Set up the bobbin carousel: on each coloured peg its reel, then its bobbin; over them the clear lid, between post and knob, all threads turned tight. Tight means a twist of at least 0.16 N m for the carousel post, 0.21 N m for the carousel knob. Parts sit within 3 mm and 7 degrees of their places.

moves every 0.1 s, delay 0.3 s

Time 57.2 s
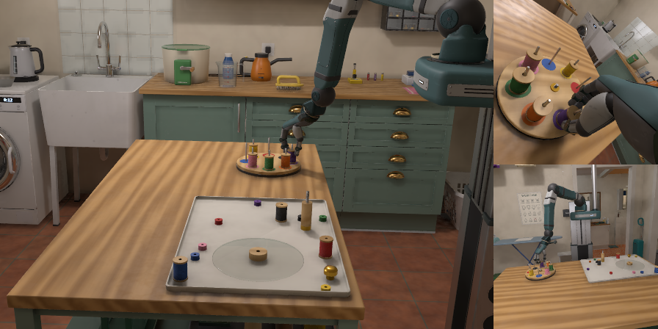C518 R540636717500600500434500575033t515522625i525569626m506572626e578499679

Rm501500500
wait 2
R500483498t500497500i500503500m500503500
R499467494500499500500
R497468476500496500500
R496479457500493500500
R494489447500490499500
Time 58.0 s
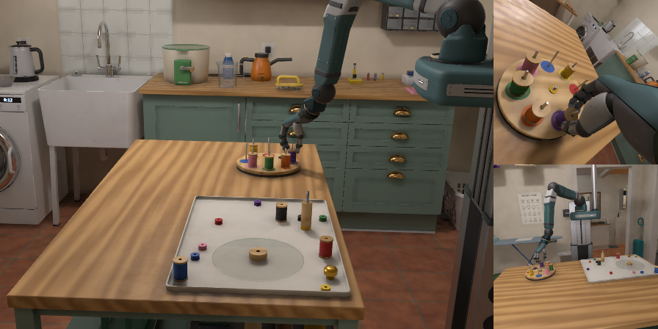C518 R539632716500600500434500575039t515520625i524574626m507574626e578497678

R494496444500489499500
R494500442499489500500
R493501442499489500500
R493502441499488500500
R493503441500487500500
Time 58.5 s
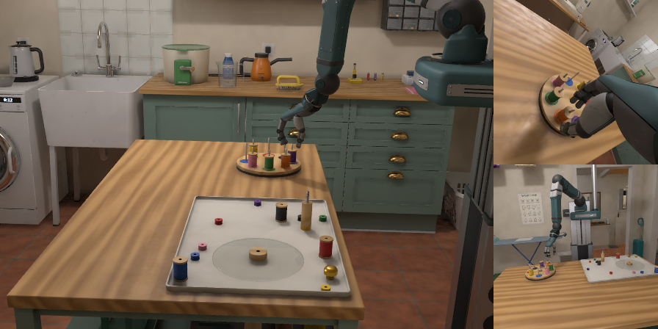C518 R537623692500600501423500564042t515519625i524576626m507576626e574484668

R493504441500487500500
R493504441499486500500
R493503441499486500500
R493503441500485500500
R493503441500485500500
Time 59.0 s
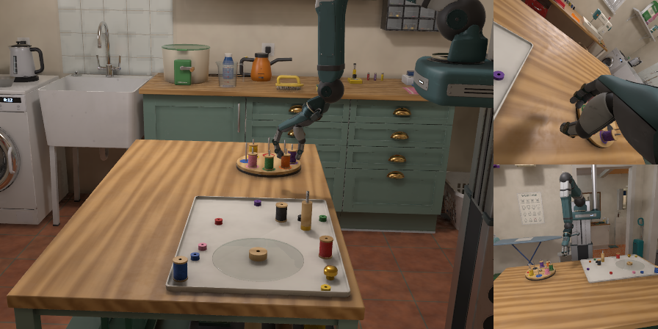C518 R533625662500600501410500544042t515519625i524576626m507576626e564484653

R493503441499485500500
R493504441499485500500
R493505440499484500500
R494507440499484500500
R494509443499485500500
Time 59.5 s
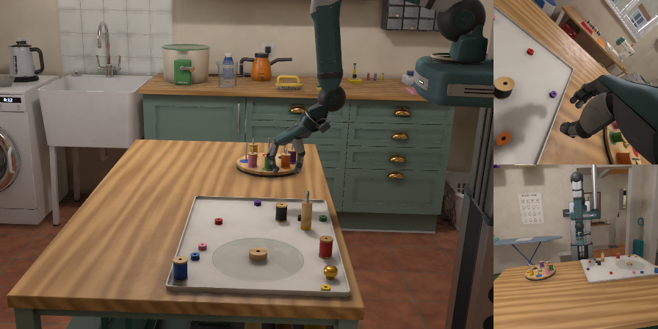C518 R530626632500600501402500518042t515519625i524576626m507576626e556485633

R495513454499488501500
R497515467499492501500
R499510482499496500500
hold
R500500497
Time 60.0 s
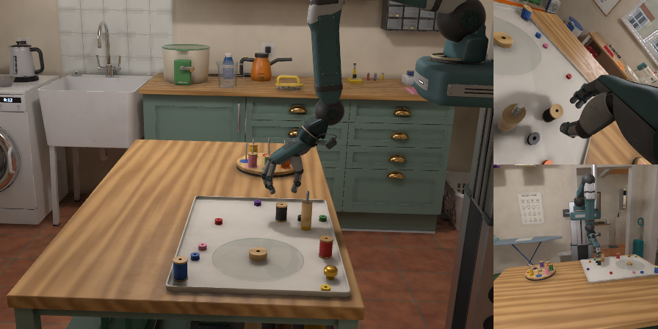C518 R526632605500600501400500493042t515519625i524576626m507576626e553490612

hold
R499501499
R499508500
R500516500
R500518500
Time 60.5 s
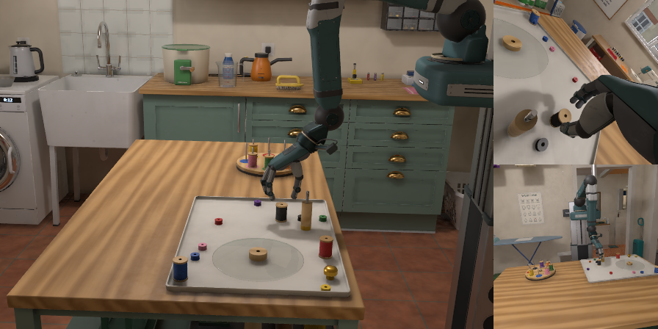C518 R526633602500600500400500490042t515519625i524576626m507576626e552493609

R500514500
R500508500
hold
hold
hold
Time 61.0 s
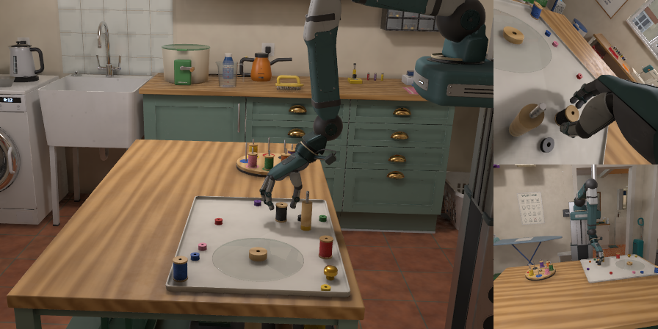C518 R526640602500600500400500490042t515519625i524576626m507576626e550499608

Rt500507500i500493500m500495500
hold
Ri500493500m500494500
Rt500506500i500492500m500494500
Rt500505500i500493500m500494500
Rt500502500i500492500m500494500
Rt500504499i500497499m500499499
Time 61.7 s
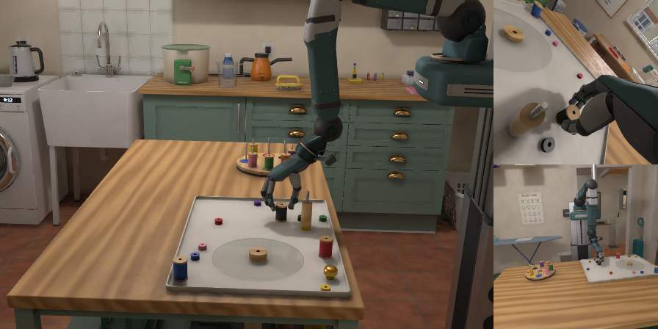C518 R526641602500600500400500490030t515525625i524569626m506571626e550500608

Rt501509497i499496498m500498498
Rt501514496i499496498m500497498
Ri499495498
R500491501i499493498m500495498
R500476501t501510498
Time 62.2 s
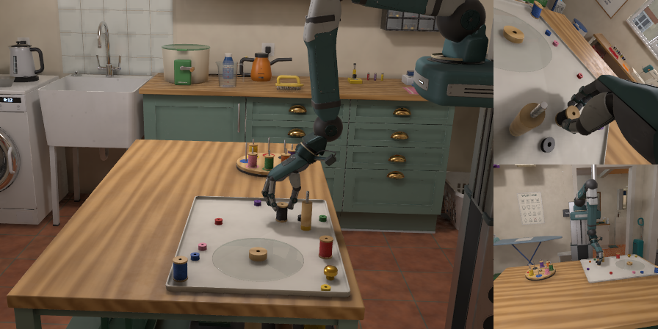C518 R526641602500600500400500490025t515526625i524565626m507567625e550500608

R501467512500503500500
R502470530500508500500
R502477544500511500500
R502484551500513500500
R502488553500514500500
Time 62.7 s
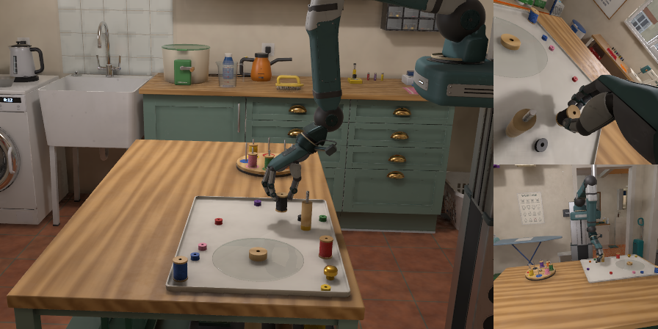C518 R526632604500600500400500492024t515527624i524565626m507567625e552492610

R503490554500514500500
R503491556500514500500
R504493556500514499500
R503493556500514500500
R503494556501513500500
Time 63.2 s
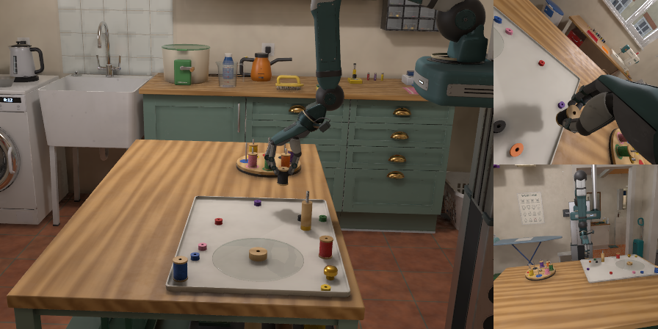C518 R527623629499600500401499516024t515527624i524565626m507567625e557483628

R503493556501513500500t502512497m499495499
R504493556500513500500
R504493556500513500500
R504493555501512500500
R504493556501511500500
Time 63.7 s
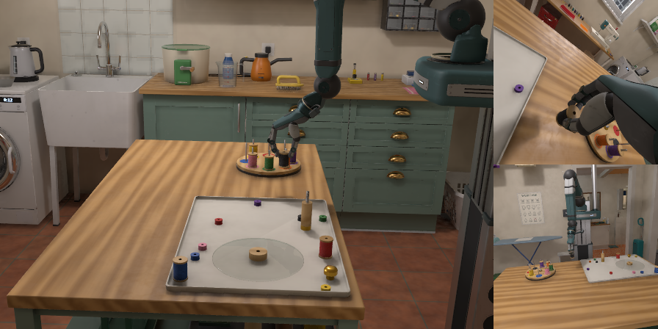C518 R529620657500600500408500540024t515527624i524565626m507567625e564479647

R504494556501511500500
R504494555500510500500
R504493555500510500500
R504494555500509500500
R504495555501509500500
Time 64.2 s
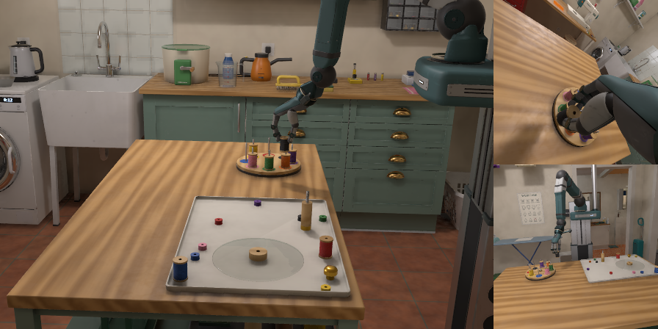C518 R531616686500600500420500560024t515527624i524565626m506567625e573478660

R505497555501508500500
R505500554500508500500
R504505547500507500500
R503511534501504500500
R502512520501502500500
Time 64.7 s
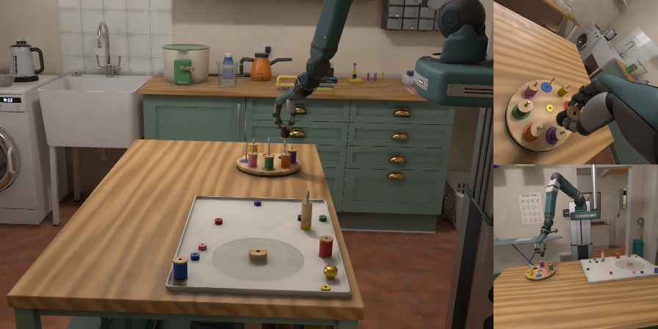C518 R533614715500600500431500572023t516527624i524564626m506567625e580480671

hold
R501501502
hold
hold
R499502499
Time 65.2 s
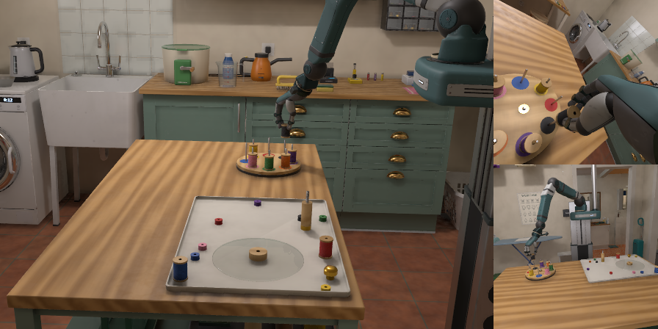C518 R534618730500600500437500577023t516527624i524564626m506567625e583488678

R499505499
R499508499t500511497
R499510500
R499516500
R500522500
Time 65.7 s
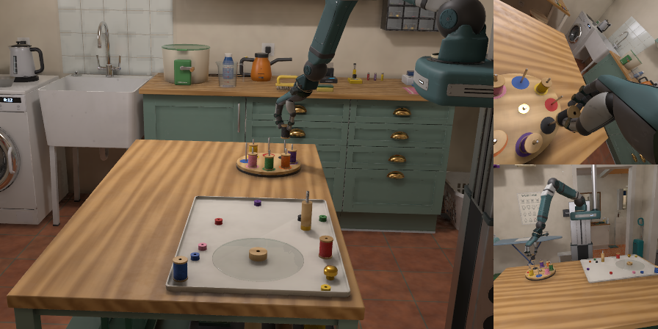C518 R534619730500600500436500577023t516527624i524564626m506567625e582489678

R501526500
R501527500
R500524499
R500519499
R500511500
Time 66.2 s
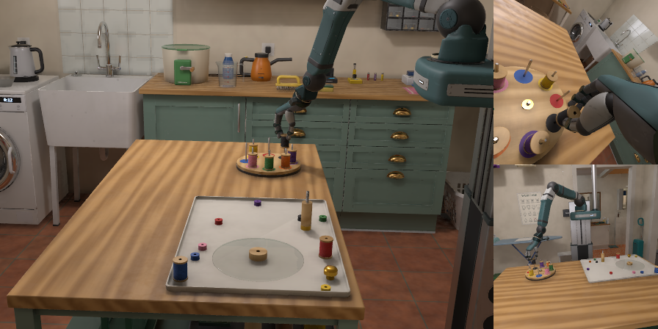C518 R534628730500600500436500577023t515528624i524564626m506567625e580497680

hold
hold
Rt500508498i499496499m500496499
Rt500503500i500499500m500499500
Rt500499500i500501500m500501500
